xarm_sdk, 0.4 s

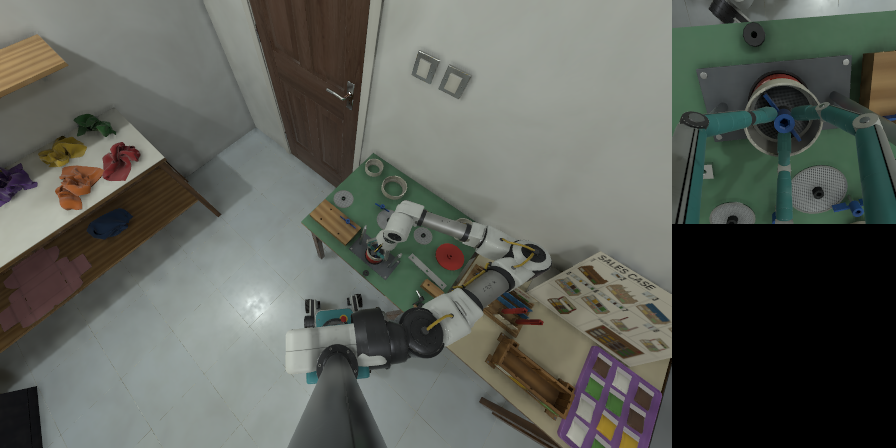R 363 -223 95, 4 7 -100, 99 14 5, 19, tips 0 -15 198, 13 8 199, -14 8 199. Base. Camera 88 -14 1078, 39 -3 -92, -9 -100 0
arm.set_servo_cartesian([363.1, -222.9, 94.7, 176.9, -3.8, 98.1])
arm.set_gripper_position(90)
arm.move_thumb(0.0, -15.2, 198.5)
arm.move_index(13.4, 7.6, 199.2)
arm.move_middle(-13.9, 8.5, 198.8)
base.move(0.0, 0.0, 0.0)

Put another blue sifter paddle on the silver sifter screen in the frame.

arm.set_servo_cartesian([384.9, -236.7, 133.4, 176.9, -3.8, 98.1])
arm.set_gripper_position(121)
arm.move_thumb(0.0, -18.9, 197.9)
arm.move_index(15.6, 8.9, 198.1)
arm.move_middle(-16.0, 9.8, 197.7)
base.move(0.0, -0.2, 0.0)
